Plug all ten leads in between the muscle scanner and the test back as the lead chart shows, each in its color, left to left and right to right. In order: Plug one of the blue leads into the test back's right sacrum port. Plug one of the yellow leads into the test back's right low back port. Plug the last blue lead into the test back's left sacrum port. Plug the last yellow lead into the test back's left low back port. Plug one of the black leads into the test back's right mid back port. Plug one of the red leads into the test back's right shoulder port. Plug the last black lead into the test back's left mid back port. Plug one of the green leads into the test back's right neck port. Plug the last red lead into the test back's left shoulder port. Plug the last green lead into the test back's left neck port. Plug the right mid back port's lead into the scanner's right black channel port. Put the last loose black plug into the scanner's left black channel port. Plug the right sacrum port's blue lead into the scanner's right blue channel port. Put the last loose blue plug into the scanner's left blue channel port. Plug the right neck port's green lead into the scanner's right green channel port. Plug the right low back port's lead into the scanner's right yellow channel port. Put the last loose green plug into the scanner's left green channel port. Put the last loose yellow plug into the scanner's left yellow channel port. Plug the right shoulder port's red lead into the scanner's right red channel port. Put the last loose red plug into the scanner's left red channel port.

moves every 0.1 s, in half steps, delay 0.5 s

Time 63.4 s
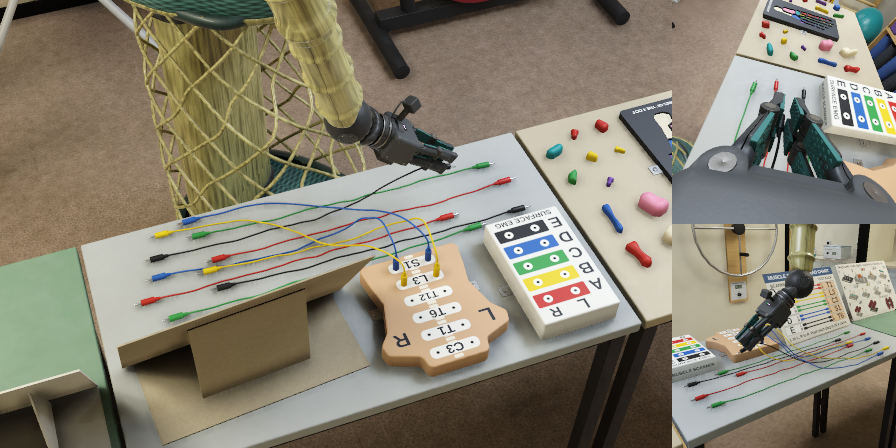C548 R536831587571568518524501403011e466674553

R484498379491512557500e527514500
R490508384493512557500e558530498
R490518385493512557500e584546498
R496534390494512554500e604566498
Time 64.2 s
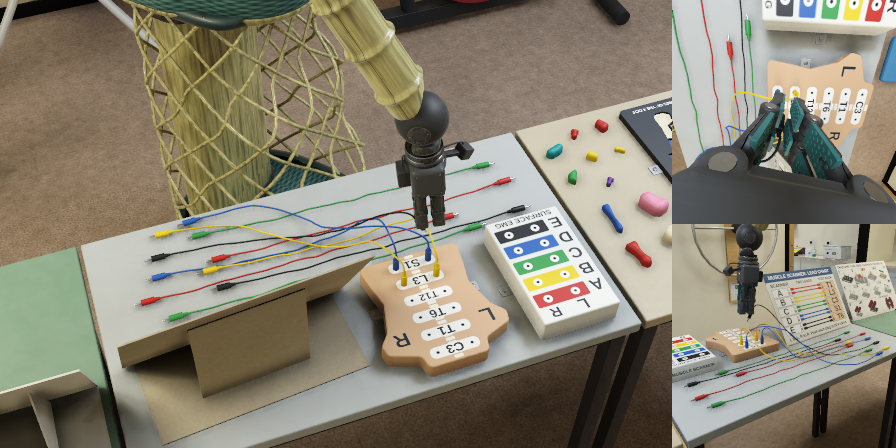C548 R528824539499600501506501400011e466668557

R509552482
R504534492
R502516499
hold
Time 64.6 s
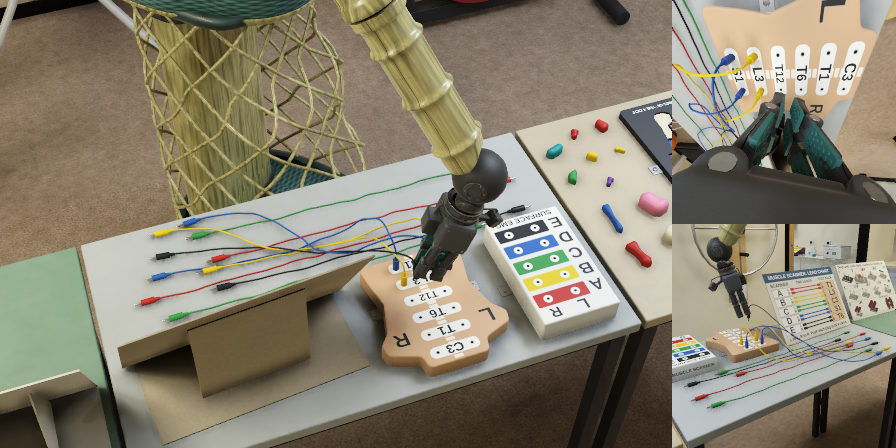C548 R529836519466594501499501400011e485687555

R500500500498500501500
hold
hold
R501500502
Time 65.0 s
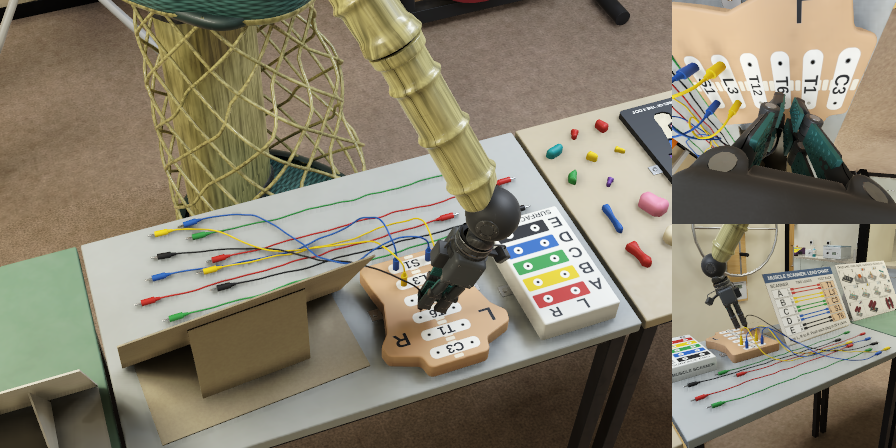C548 R530845515465594501498501400011e488695554

R500504500501500502500
R500508500
R500510500
R501510502
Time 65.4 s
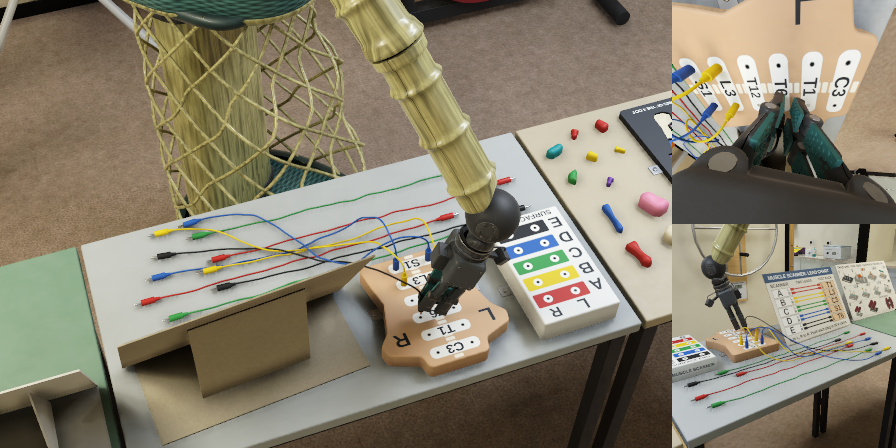C548 R530846515465594500499500400011e489695554

R499510503
R499510503
R500510500
R500512500
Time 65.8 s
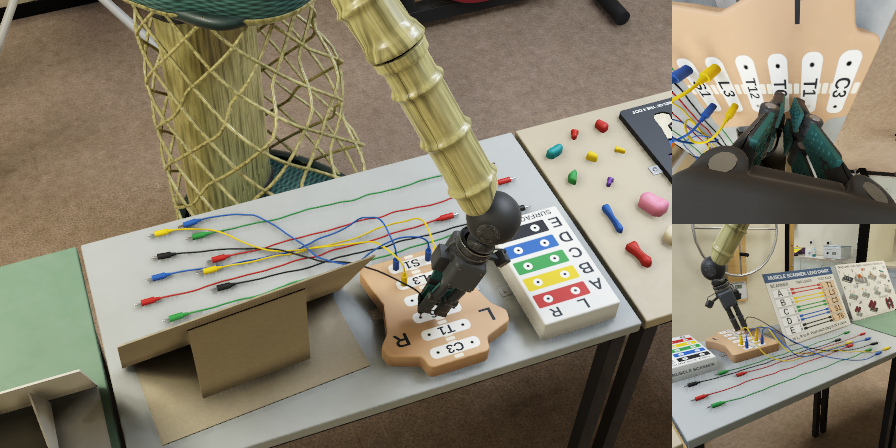C548 R530847515464593501499500400011e490697553

R500514500
R500512500
R500514500
R500518500
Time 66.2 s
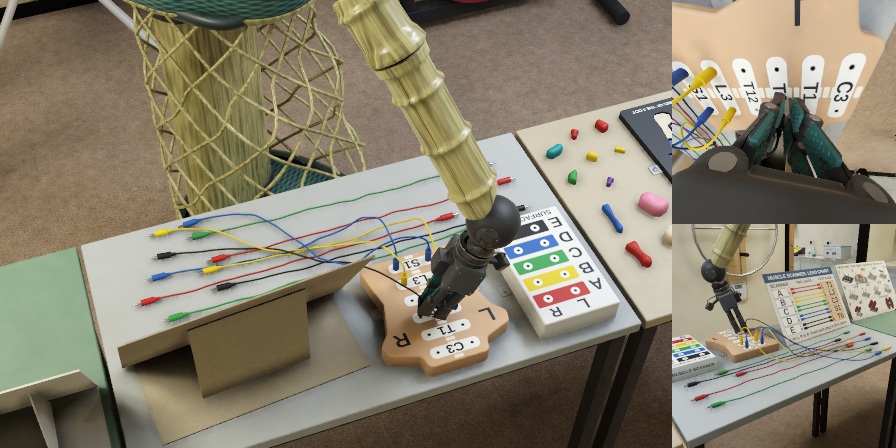C548 R530850515464593500499500400011e490699553

R500520500
R500500500500500500500
hold
hold
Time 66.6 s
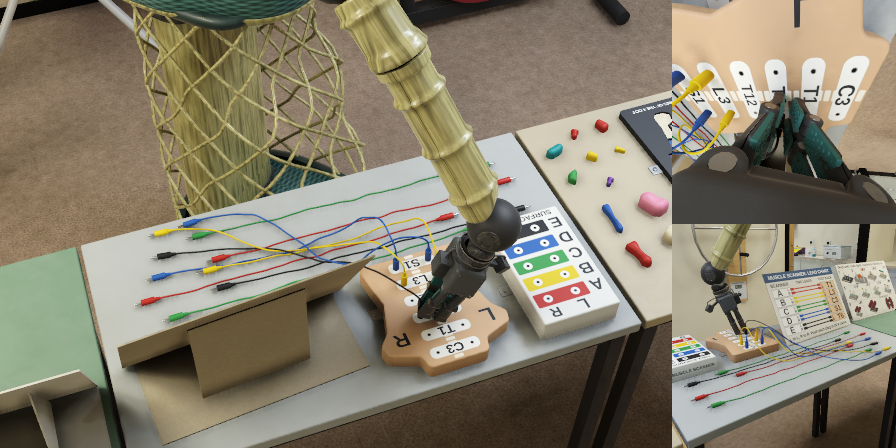C548 R530851515463593500499500400011e491700553

hold
hold
hold
R500500500500500500514
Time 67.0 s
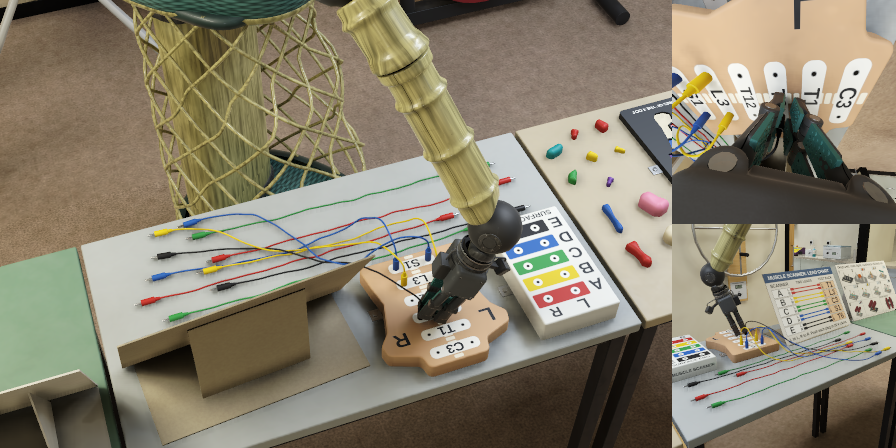C548 R530852515463593500499500400011e491701553

R498500501499500498509
hold
hold
hold
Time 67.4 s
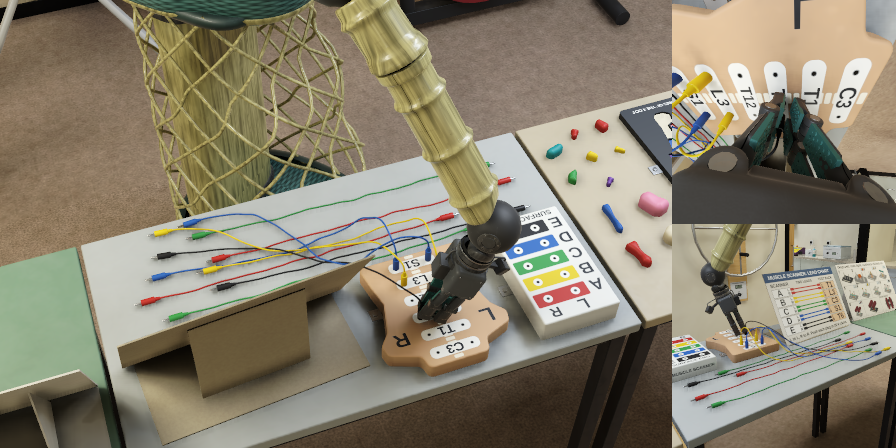C548 R530852515463593501498500400011e491701553

R509484503
R519462507
R524436515500498494500
R524418530499496484500e461422510
